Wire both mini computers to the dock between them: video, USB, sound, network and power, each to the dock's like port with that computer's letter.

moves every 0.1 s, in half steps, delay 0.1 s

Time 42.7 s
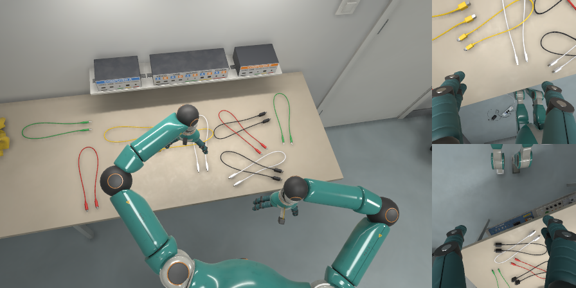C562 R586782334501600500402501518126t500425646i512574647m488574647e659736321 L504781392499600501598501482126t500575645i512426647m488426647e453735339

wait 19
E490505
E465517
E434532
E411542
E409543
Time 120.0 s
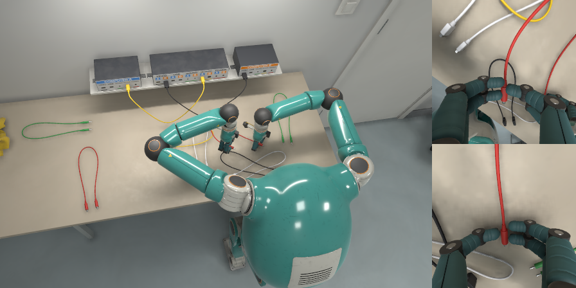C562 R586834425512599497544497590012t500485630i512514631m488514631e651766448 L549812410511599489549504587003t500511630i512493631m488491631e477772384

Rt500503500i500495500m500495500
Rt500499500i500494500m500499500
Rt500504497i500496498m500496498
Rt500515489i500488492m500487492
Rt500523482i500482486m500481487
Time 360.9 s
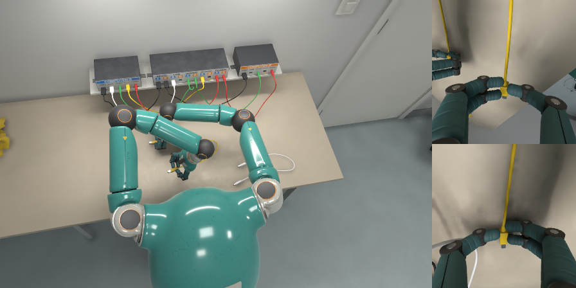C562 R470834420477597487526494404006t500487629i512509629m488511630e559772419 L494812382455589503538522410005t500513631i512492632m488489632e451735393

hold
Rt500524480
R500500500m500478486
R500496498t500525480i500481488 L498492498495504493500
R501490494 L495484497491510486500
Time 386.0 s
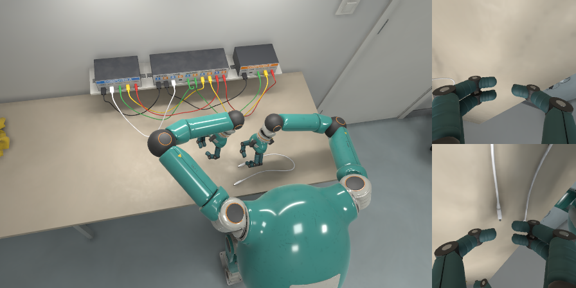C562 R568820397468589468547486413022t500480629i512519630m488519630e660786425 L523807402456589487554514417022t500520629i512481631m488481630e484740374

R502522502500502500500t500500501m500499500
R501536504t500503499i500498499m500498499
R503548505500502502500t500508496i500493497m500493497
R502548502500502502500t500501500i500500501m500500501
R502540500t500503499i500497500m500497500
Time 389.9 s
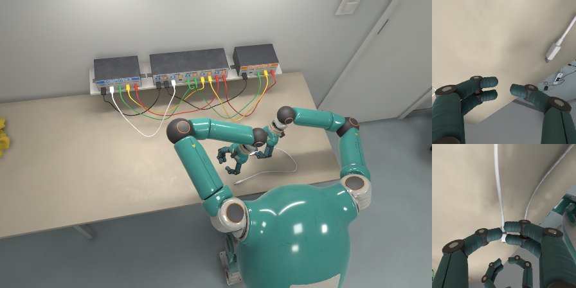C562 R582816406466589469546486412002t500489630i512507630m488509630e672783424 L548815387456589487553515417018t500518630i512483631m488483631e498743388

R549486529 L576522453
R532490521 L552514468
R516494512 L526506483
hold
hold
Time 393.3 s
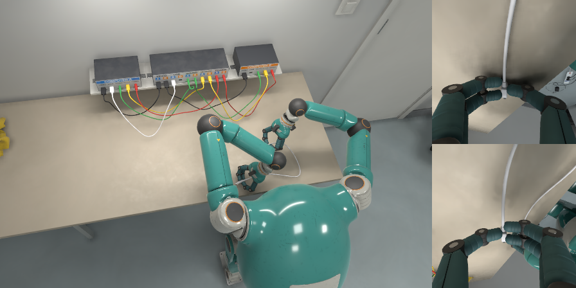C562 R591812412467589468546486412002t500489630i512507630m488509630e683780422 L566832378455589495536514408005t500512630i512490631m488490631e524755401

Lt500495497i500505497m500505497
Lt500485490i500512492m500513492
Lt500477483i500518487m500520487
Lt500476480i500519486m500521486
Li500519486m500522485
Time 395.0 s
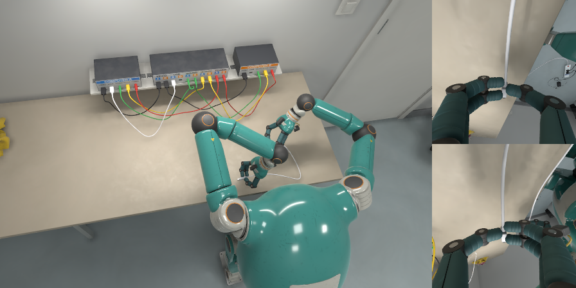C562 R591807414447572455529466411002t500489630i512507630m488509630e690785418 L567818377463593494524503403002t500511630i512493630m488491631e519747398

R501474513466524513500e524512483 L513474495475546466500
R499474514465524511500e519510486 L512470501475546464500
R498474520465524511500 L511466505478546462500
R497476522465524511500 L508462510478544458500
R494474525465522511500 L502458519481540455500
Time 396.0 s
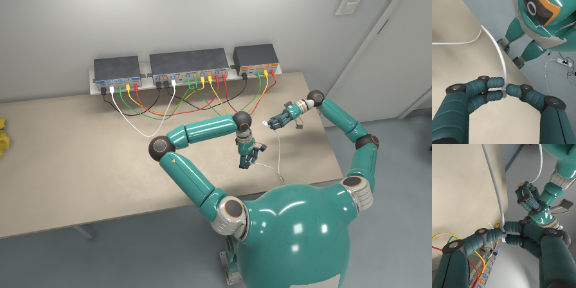C562 R588790427414523454505415448002t500489630i512507630m488509630e697794411 L568796388538587470446494416002t500511630i512493630m488491631e479760374

R489470539464520506500 L453460563513494439500
R489472543464522504500 L449462567519486443500
R485474548462524504500 L442464569526480446500e455514414
R486476554464524504500e485520501 L438464570531476452500e463506418
R485482560466524505500 L434468569538474459500e472504424
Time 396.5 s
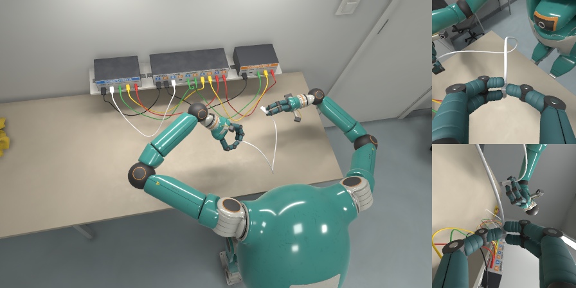C562 R585783440405506468501402480002t500489630i512507630m488509630e695796411 L554785408580559493466536413002t500511630i512493630m488491631e465765351

R485490568470524506500 L431472571544472467500
R487498571476524507500 L428478568549474472500
R487506571482522508500e469528501 L426482566552474477500e488540450
R487510561489522506500e473528500 L425486561555476481500e496576462
R488512546495522503500 L423490555558478486500e508604475
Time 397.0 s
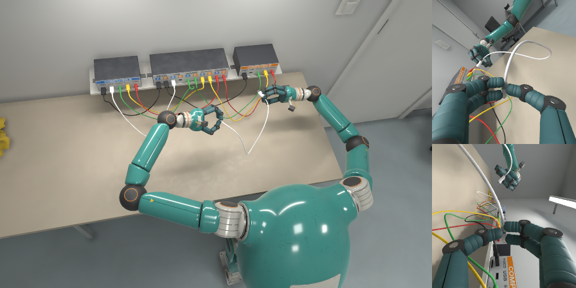C562 R580782459401495489505400500002t500489630i512507630m488509630e688802412 L534778427589529535499578437002t500511630i512493630m488491631e461774336

R488510538500522502500 L418494550559480490500e516606483
R486510534500522500500 L414498547559480492500
R485512532500522500500 L411504544559480494500
R487508530500522500500 L409506543556482498500
R488508526500520500500 L421514550543484501500
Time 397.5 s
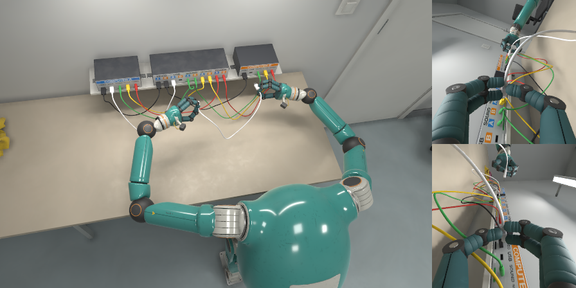C562 R577785469401495509505400500002t500489630i512507630m488509630e687803412 L509777441581497558512598488002t500511630i512493630m488491631e469801335

R491506525500520500500 L442520561531488501500e531532554
R491504523500520500500 L462526571516494500500e528510570
R491504521500520500500 L477528575
R494504517500516500500 L487524559
R495502511500510500500 L492516537
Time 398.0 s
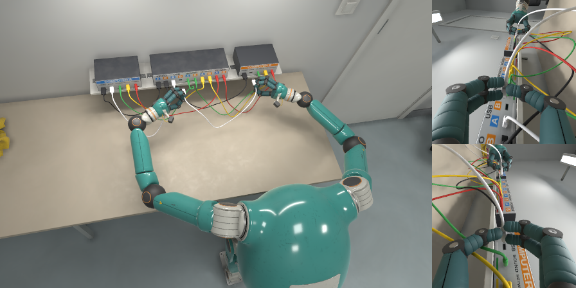C562 R574786475404495527505400499002t500489630i512507630m488509630e687802412 L499783458578488561513599503002t500511630i512493630m488491631e477804352

L496508518
hold
hold
hold
hold
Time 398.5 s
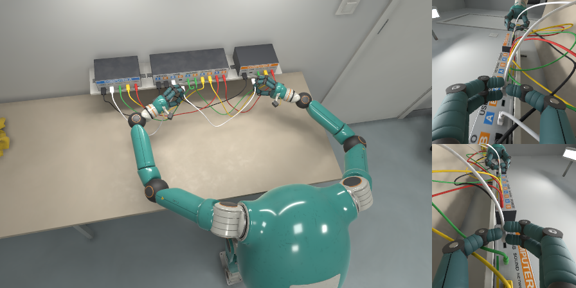C562 R574787476404495528505400499002t500489630i512507630m488509630e687801412 L499784461578489561513599502002t500511630i512493630m488491631e478804355

hold
hold
hold
hold
hold
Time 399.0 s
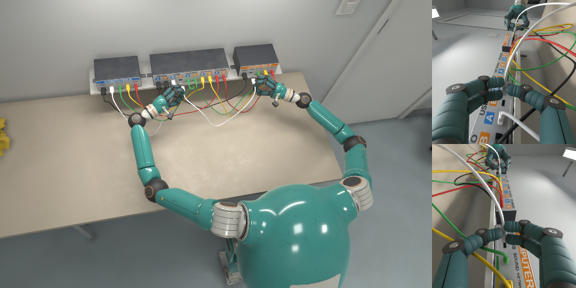C562 R574787476404495528505400499002t500489630i512507630m488509630e687801412 L499784461578489562513599502002t500511630i512493630m488491631e477804355

hold
hold
hold
hold
R499498506 L499500506501500504500
R497498512500498502500 L495500511500500508500
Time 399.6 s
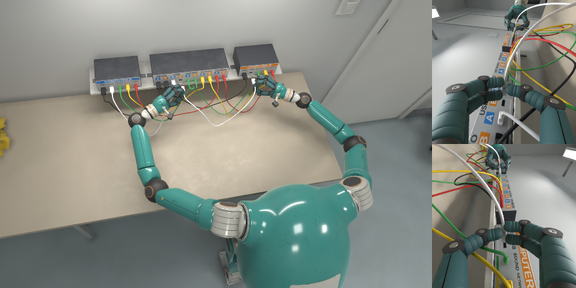C562 R574787476404495528505400499002t500489630i512507630m488509630e687801412 L499784461578489562513599502002t500511630i512493630m488491631e477804355

R496498520499498504500 L494500519499498512500
R497500524499498506500 L493500523499498512500
R495498521 L493498523500498510500
R496500518 L493500521498500508500
R497498516 L496500520499500504500
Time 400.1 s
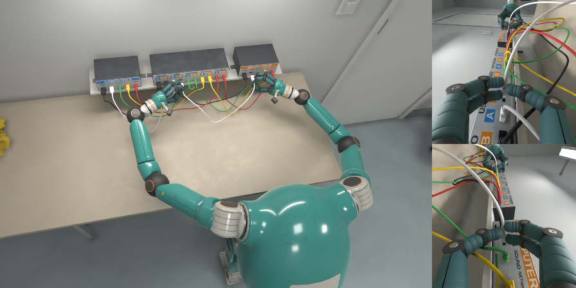C562 R573786481404492527508400500002t500489630i512507630m488509630e681804413 L497784465578496562503600502002t500511630i512493630m488491631e478799360

R497500516 L498500518
R497500516 L500500516
R499500514 L501500515
R499500512502500502500
L501502515
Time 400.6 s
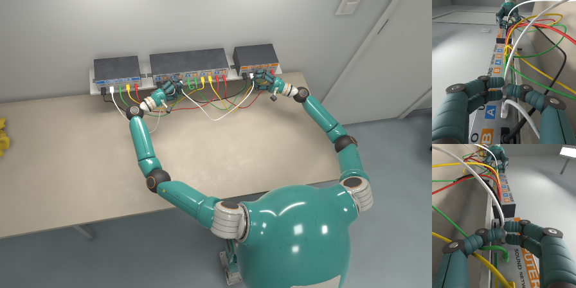C562 R572786483404492526508400500002t500489630i512507630m488509630e678804414 L496784468577498563501600502002t500511630i512493630m488491631e479797362

hold
hold
hold
hold
hold
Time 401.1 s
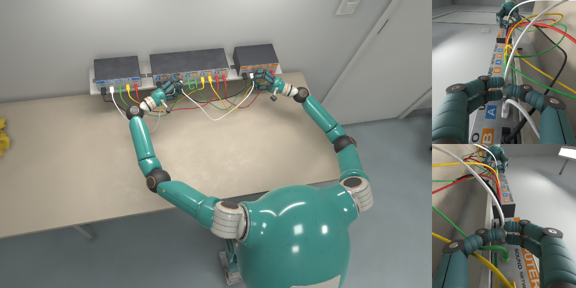C562 R572786483404491526509400500002t500489630i512507630m488509630e678805414 L496784468577498563501600502002t500511630i512493630m488491631e479797363

hold
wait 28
L502502509
L504502501
L506504493
L507502487
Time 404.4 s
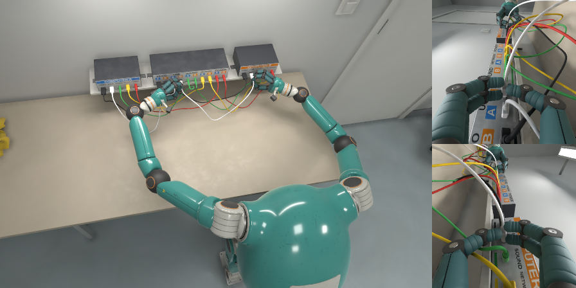C562 R572786483404491526509400500002t500489630i512507630m488509630e678805414 L497784467577498563501600502002t500511630i512493630m488491631e478798361

L505500485
L503502486
hold
L500502498
hold
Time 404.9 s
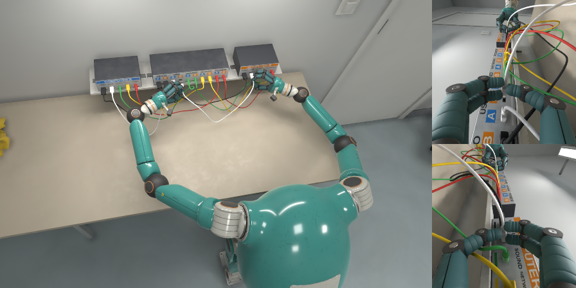C562 R572786483404491526509400500002t500489630i512507630m488509630e678805414 L498784464578498563501600502002t500511630i512493630m488491631e477800358

hold
hold
hold
L499502504
hold
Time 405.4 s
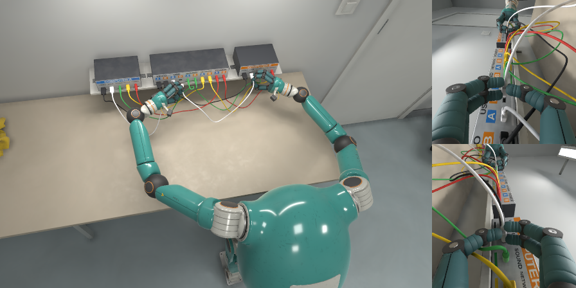C562 R572786483404491526509400500002t500489630i512507630m488509630e678805414 L498784464578497563501600502002t500511630i512493630m488491631e477800358

L499504504
hold
hold
hold
L495500511500500502500
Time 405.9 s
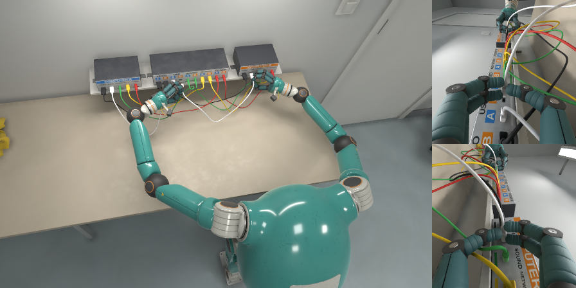C562 R572786483404491526509400500002t500489630i512507630m488509630e678805414 L498784464578497562501600502002t500511630i512493630m488491631e477800358

L494500519499500504500
L495502521
L496502520500500502500
L497502514
L498502508
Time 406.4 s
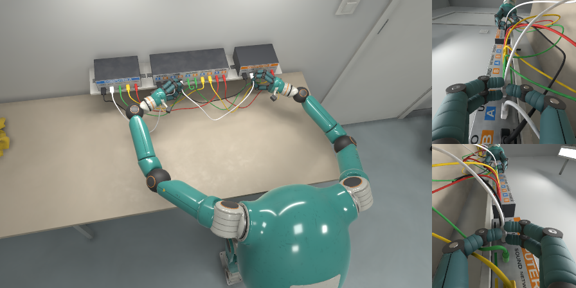C562 R572786483404491526509400500002t500489630i512507630m488509630e678805414 L496784468578499563499600502002t500511630i512493630m488491631e479797363

L498502508
L496502509
L498502510
hold
L500502510
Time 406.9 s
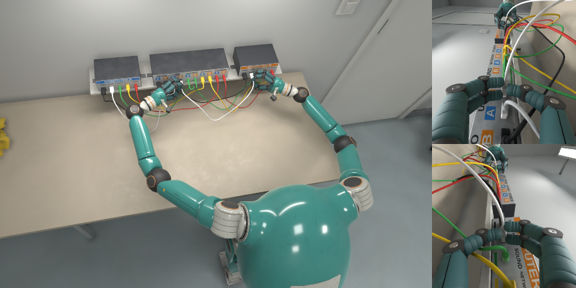C562 R572786483404491526509400500002t500489630i512507630m488509630e678805414 L496784468578500563499600502002t500511630i512493630m488491631e479797363

hold
L502502511
hold
L499502512
hold
L499502512
L497502514
hold
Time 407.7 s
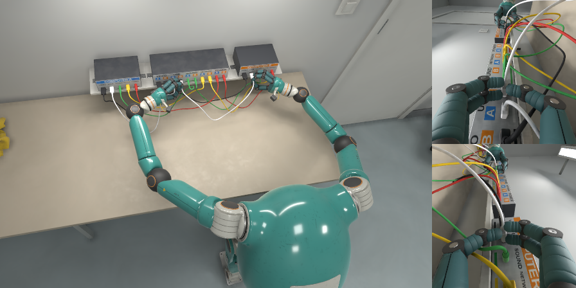C562 R572786483404491526509400500002t500489630i512507630m488509630e678805414 L496784468578500563499600502002t500511630i512493630m488491631e479797364

hold
hold
hold
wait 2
R499500516
R498500520 L499502514
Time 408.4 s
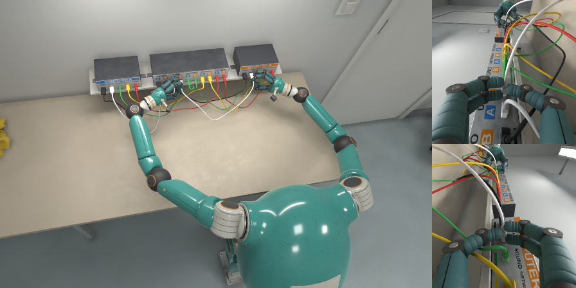C562 R572786483404491526509400500002t500489630i512507630m488509630e678805414 L496784469578500563499600502002t500511630i512493630m488491631e479797364

R499500524 L499502516
R499500524
R499500524
L499502516
hold
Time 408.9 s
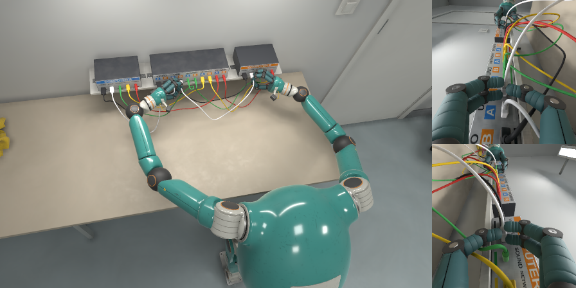C562 R572786484404491526509400500002t500489630i512507629m488509630e677805414 L496784469578500563499600502002t500511630i512493630m488491631e480796364

hold
R498500526 L498504520
R498502528 L497504524
R498502528
hold
hold
